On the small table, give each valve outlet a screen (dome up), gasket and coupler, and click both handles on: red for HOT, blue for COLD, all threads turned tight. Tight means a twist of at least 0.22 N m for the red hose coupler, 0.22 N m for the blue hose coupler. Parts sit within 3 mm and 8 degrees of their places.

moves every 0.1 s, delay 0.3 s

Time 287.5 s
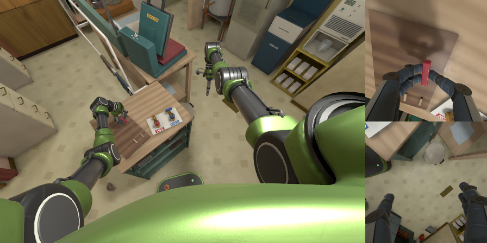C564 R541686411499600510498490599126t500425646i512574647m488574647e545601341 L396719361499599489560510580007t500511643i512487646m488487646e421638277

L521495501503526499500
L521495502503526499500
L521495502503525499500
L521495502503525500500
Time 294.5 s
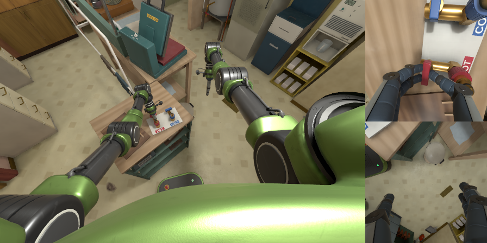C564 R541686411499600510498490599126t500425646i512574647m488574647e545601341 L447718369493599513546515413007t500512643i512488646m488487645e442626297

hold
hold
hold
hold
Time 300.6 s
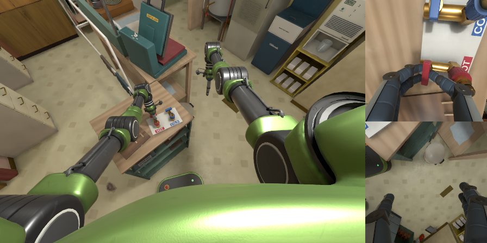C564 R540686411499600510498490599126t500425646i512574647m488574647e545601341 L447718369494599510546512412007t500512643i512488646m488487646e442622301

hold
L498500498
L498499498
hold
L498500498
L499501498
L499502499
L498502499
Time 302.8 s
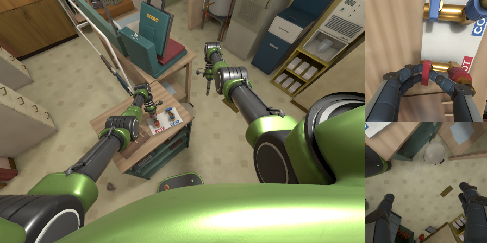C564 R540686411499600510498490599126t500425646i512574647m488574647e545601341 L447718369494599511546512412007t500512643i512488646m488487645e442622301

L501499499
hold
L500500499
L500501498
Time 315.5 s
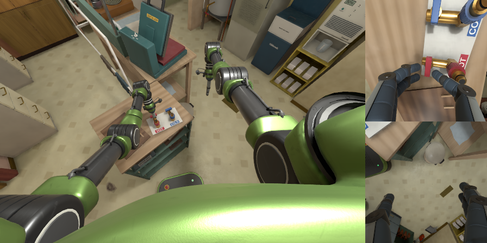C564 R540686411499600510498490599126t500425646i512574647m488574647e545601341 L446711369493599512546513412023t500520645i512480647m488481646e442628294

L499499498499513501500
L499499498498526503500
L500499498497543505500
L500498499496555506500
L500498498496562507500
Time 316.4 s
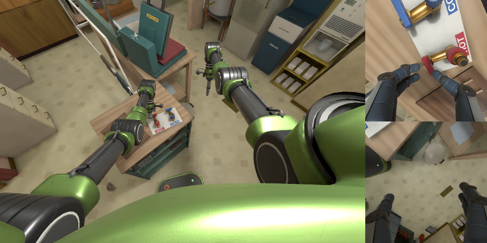C564 R540686411499600510498490599126t500425646i512574647m488574647e545601340 L446711369494599512475510404024t500521645i512480647m488480646e447625297

L499498497495567509500
L499498497495567509500
L499499497495567509500
L499499497496568509500
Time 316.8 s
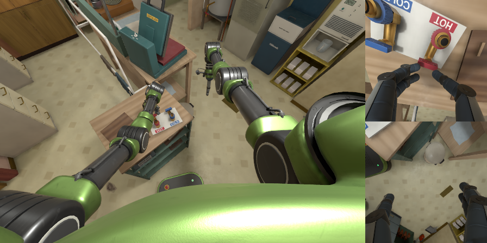C564 R540686411499600510498490599126t500425646i512574647m488574647e545601341 L447711369494599512416501445024t500521645i512480647m488480646e451632290

L499499497496567509500
L498499497496567508500
L499499497496566508500
L498499498497559508500
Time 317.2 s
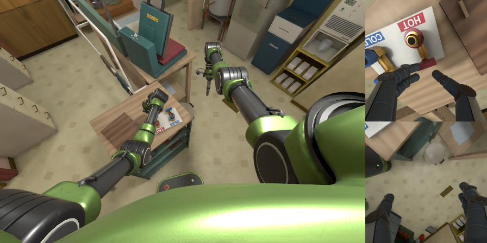C564 R540686411499600510498490599126t500425646i512574647m488574647e545601341 L447711369494599511402492516024t500521645i512480647m488480646e451641276

L498499499498550506500
L498503500496535502500
L498508500492523497500
L498514500487515493500
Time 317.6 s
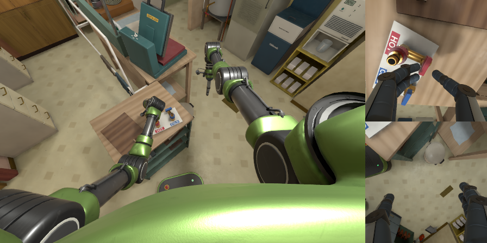C564 R540686411499600510498490599126t500425646i512574647m488574647e545601341 L447711369493599511434488574024t500521645i512480647m488480646e448646265

L498517500485511491500
L499515501488508493500
L499513499
L500509498
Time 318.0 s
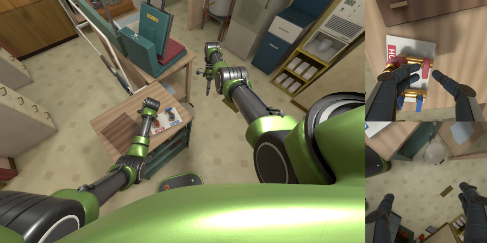C564 R540686411499600510498490599126t500425646i512574647m488574647e545601341 L446715369499600500451500587024t500521645i512480647m488480646e446645269

L500505498
hold
hold
L499500499
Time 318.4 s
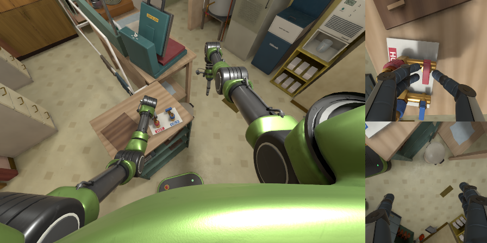C564 R540686411499600510498490599126t500425646i512574647m488574647e545601341 L446719369503600494455507589024t500521645i512480647m488480646e446643272

L499500499
hold
hold
hold
Lt500496500i500505500m500504500
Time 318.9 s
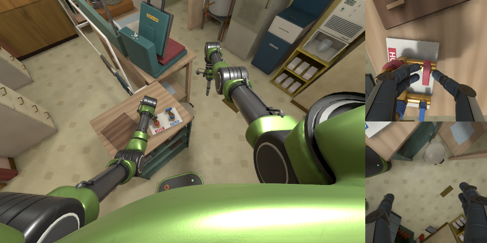C564 R540686411499600510498490599126t500425646i512574647m488574647e545601341 L446719369503600494455507589024t500521645i512480647m488480646e446643272

hold
Lt500496500i500505500m500504500
Lt500496500i500505500m500505500
Lt500496500i500505500
Lt500496500i500505500m500505500
Lt500501500i500501500m500505500
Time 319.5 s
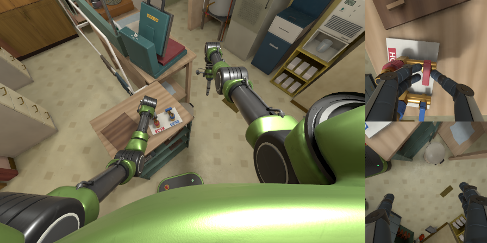C564 R540686411499600510498490599126t500425646i512574647m488574647e545601341 L446719369503600494455507589016t500517645i512485647m488484646e446643272

Lt500487494i500511495m500510496
Lt500473485i500521489m500520490
Lt500464475i500529483m500527484
Lt500466477i500528484
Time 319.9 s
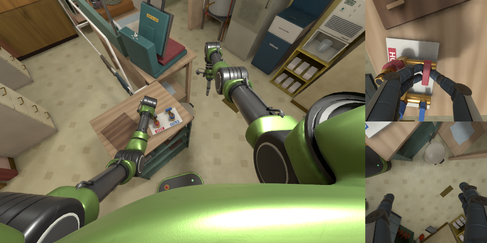C564 R540686411499600510498490599126t500425646i512574647m488574647e545601341 L446719369503600494455507589012t500516646i512487647m488487647e446643272

Lt500467479m500527485
Li500529484m500528484
Lt500469480
hold
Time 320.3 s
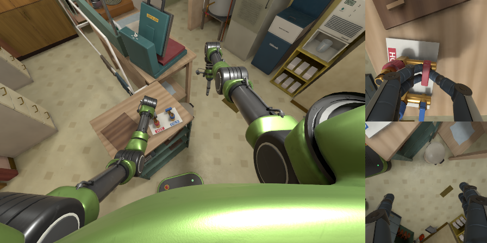C564 R540686411499600510498490599126t500425646i512574647m488574647e545601341 L446719369503600494455507589007t500512643i512488646m488487646e446643272

hold
L500502499
L500505499
L500507499
L499509498
L499511498
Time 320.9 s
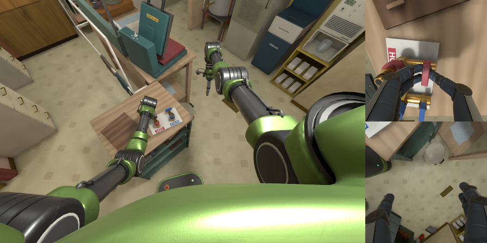C564 R540686411499600510498490599126t500425646i512574647m488574647e545601341 L446720369503600494455507589007t500512643i512488646m488488646e446643273

L499513498
hold
hold
L500512498
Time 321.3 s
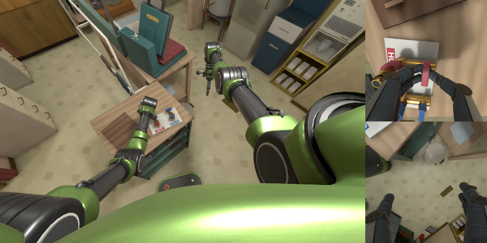C564 R540686412499599510498490599126t500425646i512574647m488574647e545601342 L446721370503600494455506589007t500512643i512488646m488488645e445643275

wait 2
L500508497
L500504497
L500500497
L500497497
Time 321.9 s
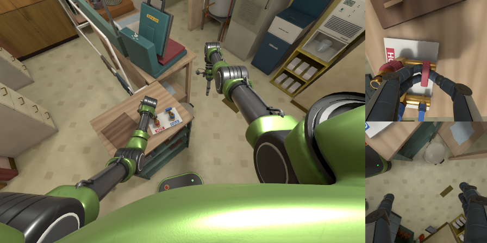C564 R540686412499599510498490599126t500425646i512574647m488574647e544600343 L446721371503600494455507589007t500511642i512487645m488487645e445642276

L500496498
hold
L500497498
hold
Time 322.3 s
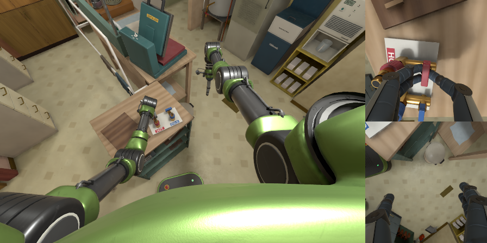C564 R540686411499600510498490599126t500425646i512574647m488574647e545601341 L446720369503600493455507589007t500511643i512488645m488487645e446643273

Lt500468479i500529485m500527486
hold
hold
L500496498
L500495498
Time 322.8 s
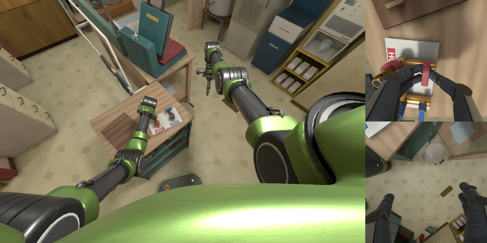C564 R541686411499600510498490599126t500425646i512574647m488574647e545601340 L446720369503600493455507589007t500512643i512488646m488487645e446643272

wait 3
L500496498t500482491i500515494m500515494
Lt500499500i500501500m500501500
L500497498t500501500i500499500m500499500
Lt500502500i500497500m500497500
Lt500502499i500496499m500496499
Lt500507500i500490500m500491500
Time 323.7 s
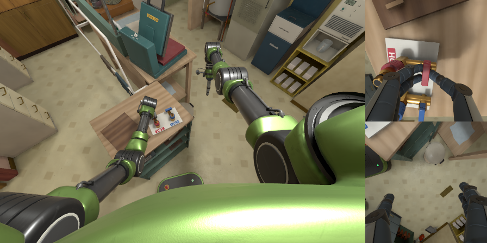C564 R541686411499600510498490599126t500425646i512574647m488574647e545601340 L446720369503600494455507589010t500514644i512487646m488487646e446643272

L499499499t500512501i500489501m500490501
L499497499i500491501
L499493499t500506501m500495501
L500487498
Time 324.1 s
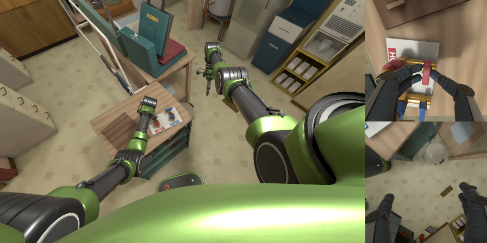C564 R540686411499600510498490599126t500425646i512574647m488574647e545601341 L446719369503600494455507589021t500519644i512481646m488481645e446643272

L499476498
L498465496m500499500
L495457491
L491455485
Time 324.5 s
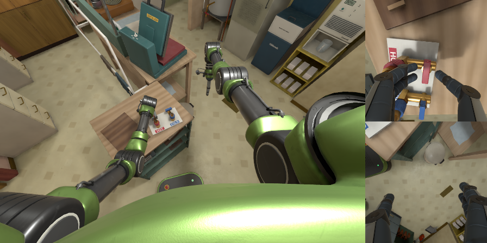C564 R540686411499600510498490599126t500425646i512574647m488574647e545601341 L446717369503600494455507589035t500527645i512475647m488475647e445644271

L486461476
L481468469
L481478468
L482486471
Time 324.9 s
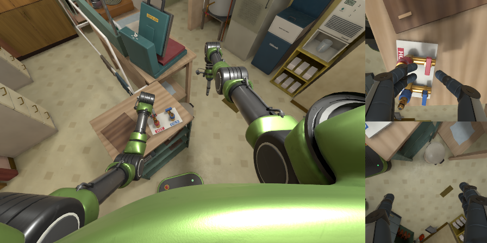C564 R540686411499600510498490599126t500425646i512574647m488574647e545601341 L444704366503600494455506589036t500527645i512474647m488474647e444646266

L487492479
L491495485
L494497491
L496498494
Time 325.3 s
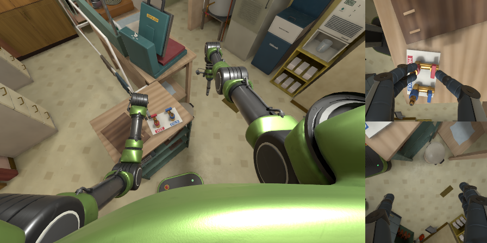C564 R541686411499600510498490599126t500425646i512574647m488574647e545601341 L439697358503600494455506589036t500527645i512474647m488474647e443649258

hold
hold
L500499498
hold
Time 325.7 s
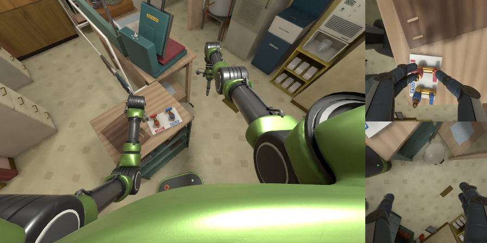C564 R540686411499600510498490599126t500425646i512574647m488574647e545601341 L437697355503600494455507589036t500527645i512474647m488474647e442649256

hold
hold
hold
hold
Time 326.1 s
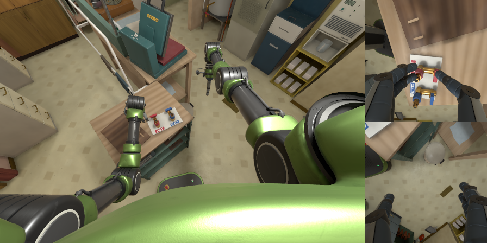C564 R540686411499600510498490599126t500425646i512574647m488574647e545601341 L437697354503600494455507589036t500527645i512474647m488474647e442649256

hold
hold
hold
hold
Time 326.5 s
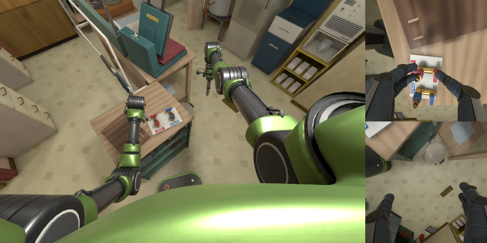C564 R540686411499600510498490599126t500425646i512574647m488574647e545601341 L437697354503600494455507589036t500527645i512474647m488474647e442649256

done
